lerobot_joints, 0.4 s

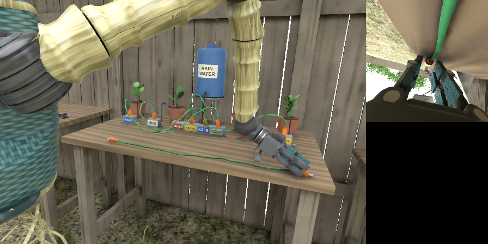R joints 124 25 1 102 -109 -65 -26, 736 -598 33, 13 -86 -50, 99 15 0, 30. Torso joints 616. Camera -117 -751 377, 76 60 -25, 62 -78 3
{"j1.pos": 123.6, "j2.pos": 24.5, "j3.pos": 1.3, "j4.pos": 101.8, "j5.pos": -109.2, "j6.pos": -65.3, "j7.pos": -26.3, "grip.pos": 27, "t1.pos": 615.9}

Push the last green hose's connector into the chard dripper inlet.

{"j1.pos": 123.4, "j2.pos": 24.5, "j3.pos": 1.3, "j4.pos": 101.7, "j5.pos": -109.3, "j6.pos": -65.2, "j7.pos": -26.1, "grip.pos": 27, "t1.pos": 616.0}
